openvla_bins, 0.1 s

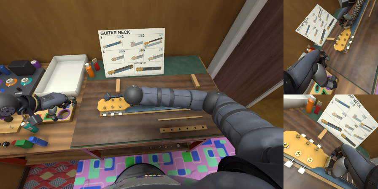R -56 34 671, -1 59 81, -8 -81 58, 23, tips 16 21 124, 15 73 125, 6 45 63, -10 43 56, -22 42 51. L -339 78 557, 0 59 81, -51 70 -51, 36, tips 15 -12 112, 15 -82 113, 6 -44 74, -10 -40 66, -21 -39 59. Base. Head -9 54. Camera 1492, 0 -59 -81

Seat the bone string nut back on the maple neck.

128 128 128 128 128 128 22 128 128 128 128 128 128 128 128 128 128 128 128 128 128 128 128 128 128 128 128 128 97 128 128 128 128 128 128 128 128 128 128 128 128 128 128 128 128 128 128 128 128
